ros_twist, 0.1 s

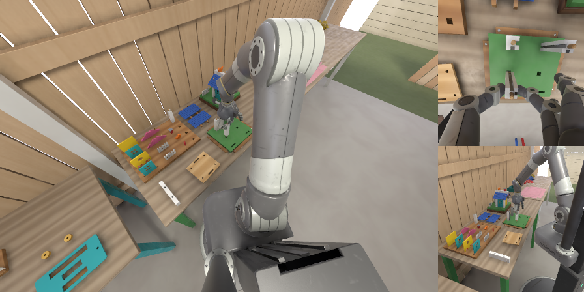R 565 -20 140, 4 -5 -100, 56 -83 7, 16, tips 0 -21 175, 30 95 176, 0 18 176, -30 96 176. Base. Camera 9 143 813, 53 -11 -84, -20 -98 0

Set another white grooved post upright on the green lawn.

twist: {linear: {x: 0.001, y: 0.001, z: -0.019}, angular: {x: 0.00, y: 0.00, z: 0.00}}
gripper: {position: 0.002}
thumb: {thumb_x: 0.000, thumb_y: 0.000, thumb_z: 0.000}
index: {index_x: 0.000, index_y: 0.000, index_z: 0.000}
middle: {middle_x: 0.000, middle_y: 0.000, middle_z: 0.000}
ring: {ring_x: 0.000, ring_y: 0.000, ring_z: 0.000}
cmd_vel: {linear: {x: 0.000, y: 0.000}, angular: {z: 0.00}}
